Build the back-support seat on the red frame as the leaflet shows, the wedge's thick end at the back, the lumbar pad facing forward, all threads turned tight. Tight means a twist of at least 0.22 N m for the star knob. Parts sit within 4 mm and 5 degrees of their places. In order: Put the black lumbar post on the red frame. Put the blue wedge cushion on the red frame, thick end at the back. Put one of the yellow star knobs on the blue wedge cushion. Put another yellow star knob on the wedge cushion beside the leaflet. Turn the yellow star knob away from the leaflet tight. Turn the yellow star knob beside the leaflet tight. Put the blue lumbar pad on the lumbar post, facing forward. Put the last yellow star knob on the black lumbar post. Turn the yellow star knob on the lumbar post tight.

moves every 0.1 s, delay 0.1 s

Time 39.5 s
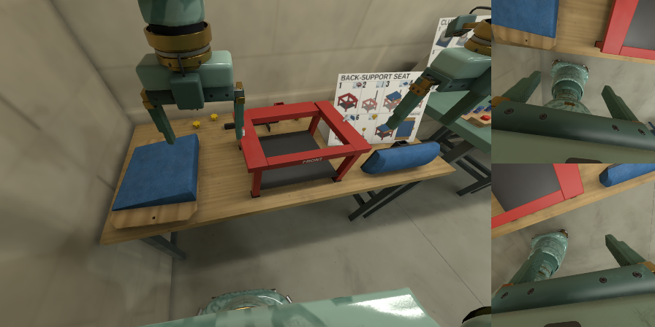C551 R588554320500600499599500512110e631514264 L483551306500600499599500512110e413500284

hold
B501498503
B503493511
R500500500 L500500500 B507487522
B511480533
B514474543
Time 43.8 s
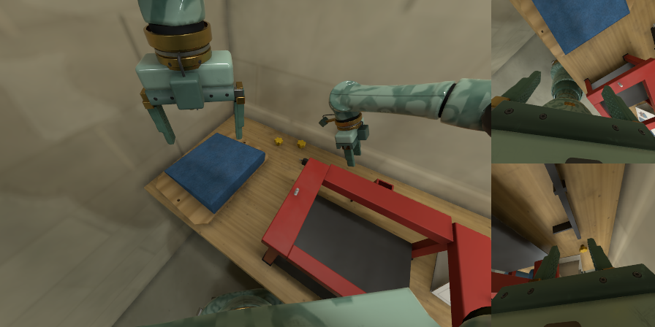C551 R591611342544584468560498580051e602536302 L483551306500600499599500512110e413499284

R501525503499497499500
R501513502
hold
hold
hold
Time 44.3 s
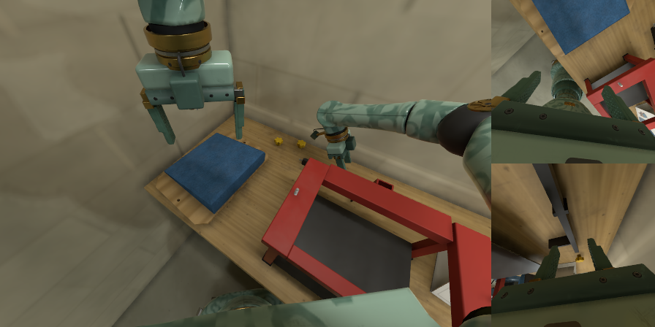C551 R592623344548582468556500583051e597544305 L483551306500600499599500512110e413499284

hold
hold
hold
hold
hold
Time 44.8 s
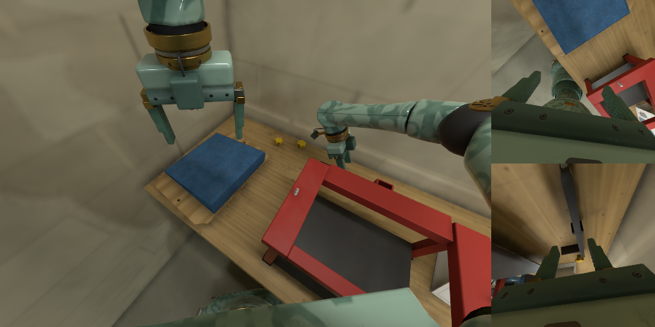C551 R592623344548582468556500583051e597544305 L483551306500600499599500512110e413499284

R506498497
R513497494
R521497491500501500500
R527497489
R528497488500501500500
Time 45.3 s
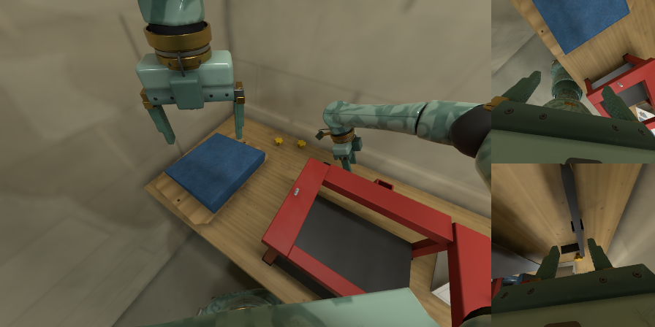C551 R599622341547582468556500583051e604543301 L483551306500600499599500512110e413500284

R525497489500501499500
R514498493500501499500
R504499498
hold
hold
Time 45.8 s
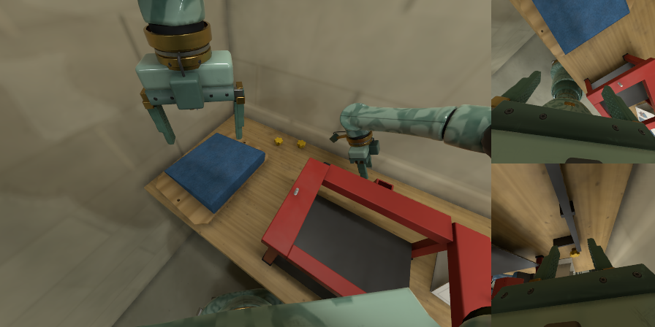C551 R607621338547582467557499582051e609542298 L483551306500600499599500512110e413500284

R501503499
R503508498
R504514498
R504519499
R504523499
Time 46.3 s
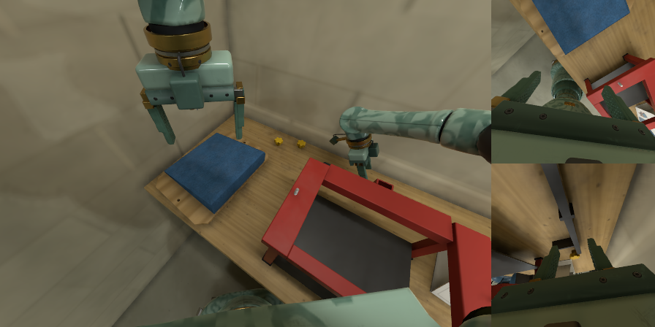C551 R609626337548582467557500582051e608546298 L483551306500600499599500512110e413499284

R503524498500500501500
R502522498
R501517499
R500511500
R500507500
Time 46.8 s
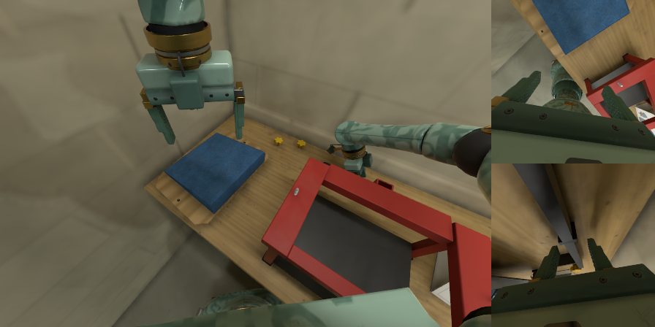C551 R610638337547582467558500582051e605552298 L483551306500600499599500512110e413499284

R500503500500500500500
hold
hold
R500500499500500500460
R500500499500500500460
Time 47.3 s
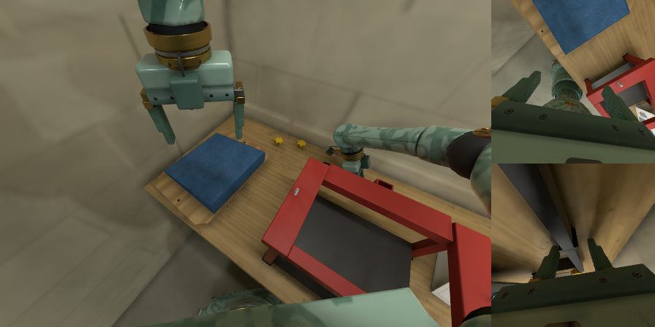C551 R610639337547582467558501582051e605553299 L483551306500600499599500512110e413499284

R500499500500500500460
hold
hold
R499500499500500500470
hold
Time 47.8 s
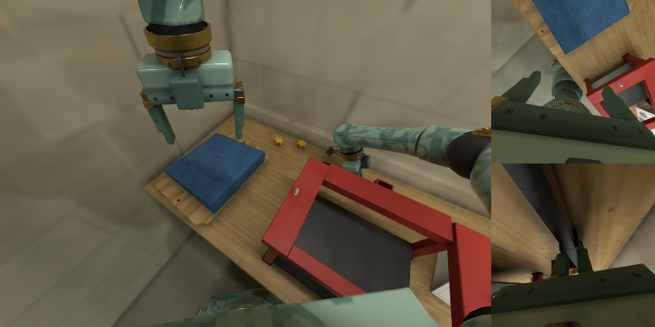C551 R610639337547582467558501582014e605553299 L483551306500600499599500512110e413500284

hold
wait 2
R500496499
R500490499
R500480500
R500471500
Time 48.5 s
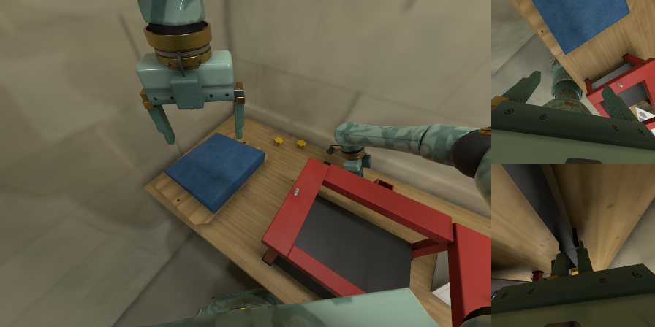C551 R610635337547582467557501582014e607550298 L483551306500600499599500512110e413499284

R499461500
R499454499e511472495
R499448498501501501500e513469492
R499446497502501503500e516470487
R497447495505500508500e522472478
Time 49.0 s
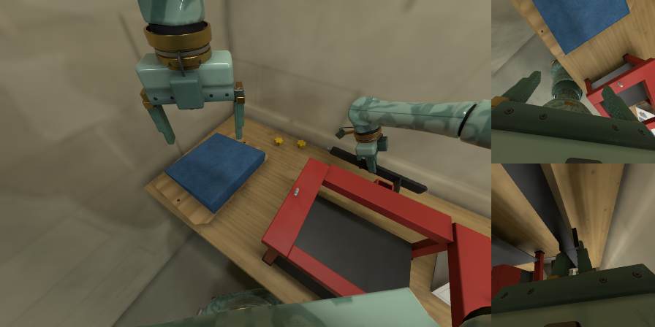C551 R609610336545584468558500582014e614536293 L483551306500600499599500512110e413499284

R494450492509500513500
R492451488513500519500
R490452485516500524500
R488453483518500527500
R488453483519499528500
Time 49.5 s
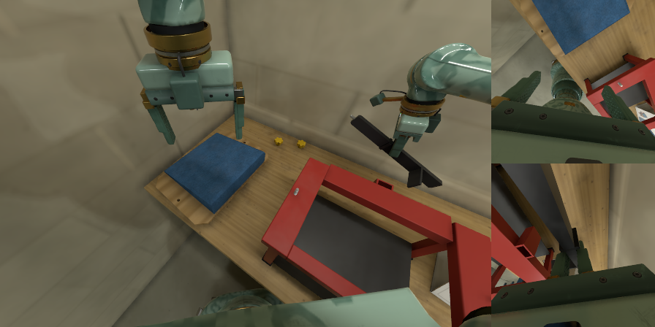C551 R604584330509599493557501582014e632530269 L483551306500600499599500512110e413500284

R487453483520499529500
R487453482520500529500
R487455480520500529500
R487459478521499529500
R488467477520499527500e498533452
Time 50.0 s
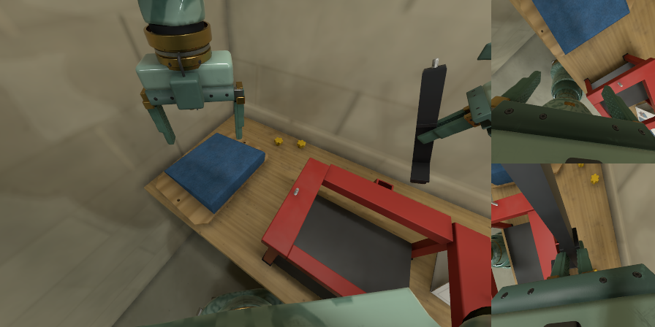C551 R598560320456585530556500583014e640541238 L483551306500600499599500512110e413500284

R488475475518500525500e494535454
R490484478514500520500e491531464
R493491483510500514500
R495494491506499508500
hold
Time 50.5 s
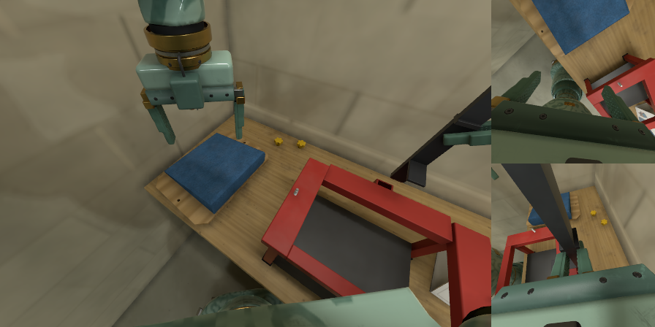C551 R593553310433558546556499583014e636556221 L483552306500600499599500512110e413500284

hold
hold
hold
R500499498
R500499498
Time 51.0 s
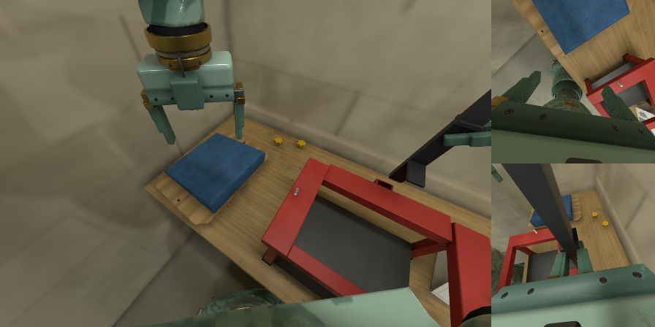C551 R593553310432558546556499583014e636556221 L483552306500600499599500512110e413500284

hold
hold
R499500499500500501500
R497503500499500501500
R496505500
R495506500499499500500
